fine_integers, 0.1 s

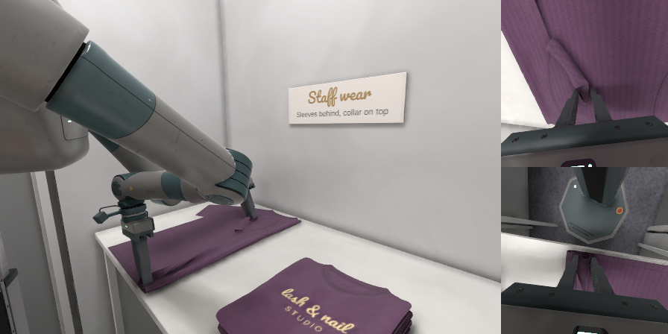R 205 142 27, 6 -15 -99, -33 93 -16, 30. L 641 439 29, 23 -19 -95, -33 91 -26, 30. Base. Camera 254 -597 454, 35 92 -18, 93 -36 -4
20485,14170,2707,-5314,30572,-2427,3029,64117,43913,2921,-5303,28783,-3384,3030,0,0,0

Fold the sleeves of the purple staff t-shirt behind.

20065,15379,2842,-5344,30745,-1552,3729,63686,45033,2968,-5288,28799,-3216,3730,-2,0,2
